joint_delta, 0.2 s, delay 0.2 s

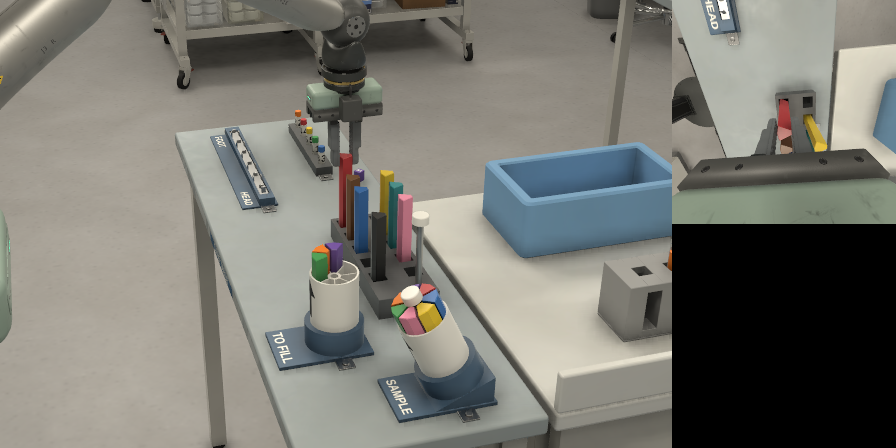R joints -12 49 1 70 -1 61 -76, 667 146 152, 0 0 -100, 100 0 0, 20. Torso joints 542. Base. Camera 238 -1338 859, 24 85 -47, 96 -27 0

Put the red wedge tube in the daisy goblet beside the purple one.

R479447459434530619608495
